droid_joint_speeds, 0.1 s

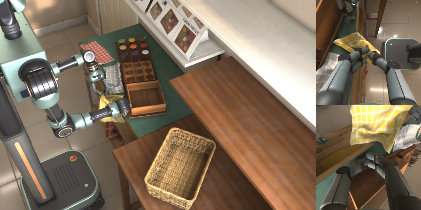R joints 0 -7 86 29 -72 -79, 477 -63 18, 25 56 -79, 22 76 61, 0, tips 0 -5 144, 12 3 146, -12 4 146. L joints -4 -7 97 26 -90 -1, 413 73 44, 6 -55 -84, -100 1 -8, 0, tips 0 7 146, 12 -5 147, -12 -1 145. Torso joints 800. Base. Camera -13 -1211 1484, 35 55 -76, 86 -51 3

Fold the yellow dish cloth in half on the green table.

[0.07, 0.02, -0.07, 0.02, 0.00, 0.01, 1.00, 0.000, 0.000, 0.000, 0.000, 0.000, 0.000, 0.000, 0.000, 0.000, 0.01, 0.00, -0.01, 0.00, 0.00, 0.00, 1.00, 0.000, 0.000, 0.000, 0.000, 0.000, 0.000, 0.000, 0.000, 0.000, 0.000, 0.000, 0.000, 0.00]
